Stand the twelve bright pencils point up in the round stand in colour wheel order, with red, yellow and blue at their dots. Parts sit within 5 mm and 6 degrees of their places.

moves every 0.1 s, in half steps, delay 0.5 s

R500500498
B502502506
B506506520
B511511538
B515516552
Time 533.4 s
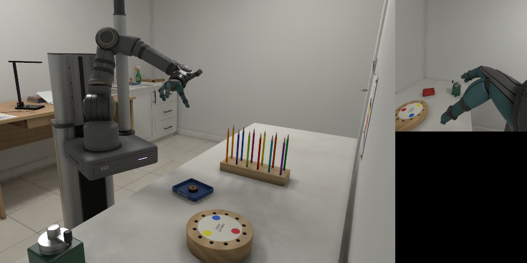C516 R486541479530564429432461437081t513490603i518589604m503590605e415495537

B518519561
B518519563
B516517557
B513513544
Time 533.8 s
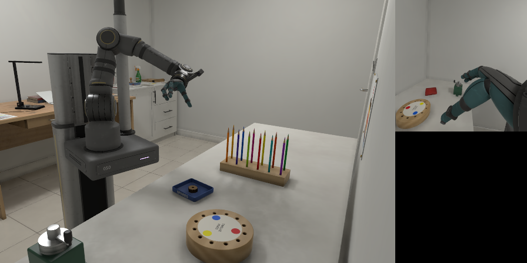C516 R491541484534564431436461434081t513490603i518589604m503590605e418495538

B508508527
hold
R497498496
hold
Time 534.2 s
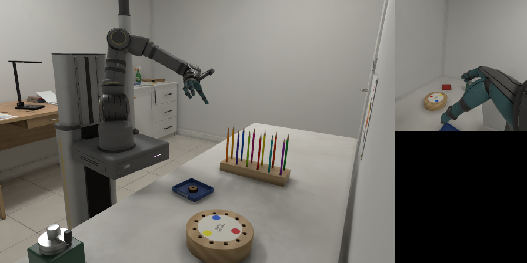C516 R508541500545564437449461423081t513490603i518589604m503590605e425495541

hold
hold
hold
hold
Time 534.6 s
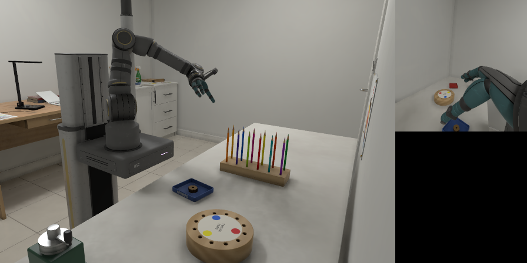C516 R511541505548564440452461421081t513490603i518589604m503590605e427495542

Ri501500500m501500500
Ri502500500m502500500
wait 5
R502498498500498502500t500504501i500492501m500495500
R506496501503494506500t500510501i500487501m500489500
R511492504506486511500t500512501i500487500m500488500
R516488507507480515500t500513500i500489500m500488500
R513490506506482513500t500511500i500488500m500488500
Rt500511500i500488500m500488500
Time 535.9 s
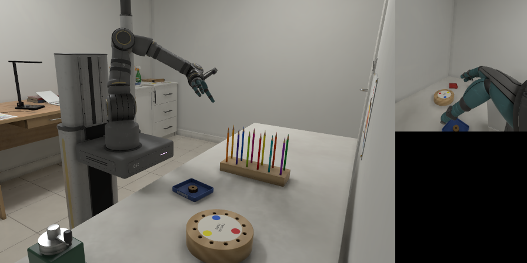C516 R511541505548564440452461421081t513490603i520588604m505589605e427495542

R504496499t500512500i500488500m500488500
Rt500511500m500488500
Rt500510500i500495500m500495500
Rt500503500i500496500m500495500
